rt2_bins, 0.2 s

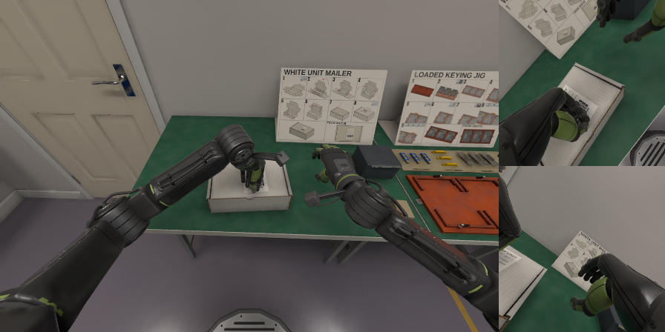R 507 -204 148, 59 4 -81, 81 4 59, 43, tips 15 18 124, 21 76 125, 4 76 125, -13 76 122, -27 78 109. L 471 -19 91, -25 1 -97, -91 35 24, 0, tips 14 -39 123, 21 -47 124, 4 -48 124, -12 -50 121, -28 -53 109. Base. Head 0 47. Camera 101 0 584, 68 0 -73, 0 -100 0

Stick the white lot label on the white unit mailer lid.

0 128 128 128 128 128 128 141 128 128 128 128 128 128 128 128 128 128 128 128 128 128 128 128 119 128 128 128 128 255 128 128 128 128 128 128 128 128 128 128 128 128 128 128 128 128 128 128 128 128
